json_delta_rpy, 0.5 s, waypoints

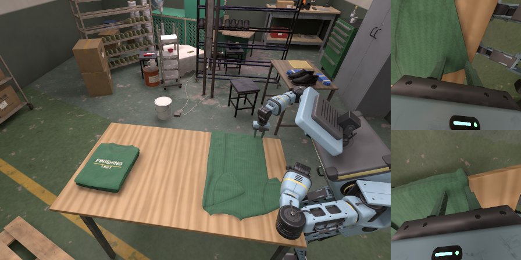R 397 -399 26, -1 1 -100, -100 -1 1, 42. L 275 77 26, -1 1 -100, -100 -1 1, 45. Base. Camera 707 783 1045, 10 -75 -65, -99 -14 1

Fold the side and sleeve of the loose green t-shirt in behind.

{"right": {"position": {"x": -1.4, "y": 0.4, "z": -6.6}, "rotation": {"roll": 0.0, "pitch": -0.1, "yaw": 0.0}}, "left": {"position": {"x": -0.4, "y": 0.4, "z": -5.8}, "rotation": {"roll": 0.0, "pitch": -0.1, "yaw": 0.0}}, "base": {"forward": 0.0, "left": -0.1, "turn_left": 0.0}}
